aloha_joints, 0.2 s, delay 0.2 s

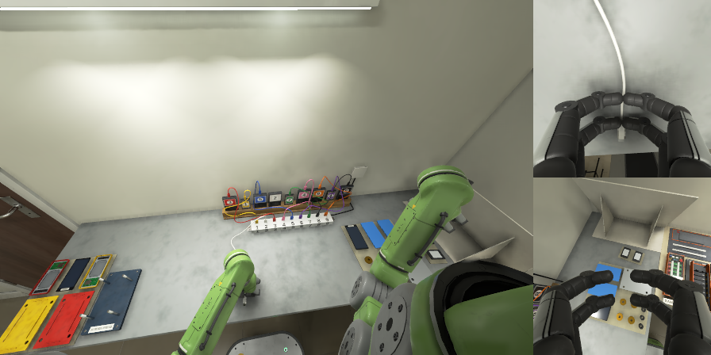R joints 45 -3 49 101 103 143 -130, 356 -590 325, 16 -62 -77, -97 -26 1, 20, tips 18 -18 130, 18 18 130, -18 18 130, -18 -18 130. L joints -34 -42 63 73 38 -114 153, 319 38 -3, 0 0 -100, -14 -99 0, 0, tips 19 8 130, 18 -6 130, -18 -8 130, -18 8 130. Torso joints 800. Base. Camera 113 -14 801, 71 -11 -69, -15 -99 0
[-0.588, -0.739, 1.093, 1.275, 0.655, -1.990, 2.676, 0.00, 0.019, 0.008, 0.130, 0.018, -0.006, 0.130, -0.018, -0.008, 0.130, -0.018, 0.008, 0.130, 0.785, -0.049, 0.861, 1.767, 1.800, 2.500, -2.270, 0.16, 0.018, -0.018, 0.130, 0.018, 0.018, 0.130, -0.018, 0.018, 0.130, -0.018, -0.018, 0.130, 0.800, 0.000, 0.000, 0.000]

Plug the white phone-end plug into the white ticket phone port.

[-0.588, -0.748, 1.107, 1.277, 0.665, -2.007, 2.684, 0.00, 0.019, 0.004, 0.128, 0.018, 0.000, 0.127, -0.018, -0.002, 0.128, -0.018, 0.002, 0.128, 0.785, -0.049, 0.862, 1.766, 1.799, 2.501, -2.271, 0.16, 0.018, -0.018, 0.130, 0.018, 0.018, 0.130, -0.018, 0.018, 0.130, -0.018, -0.018, 0.130, 0.800, 0.000, 0.000, 0.000]
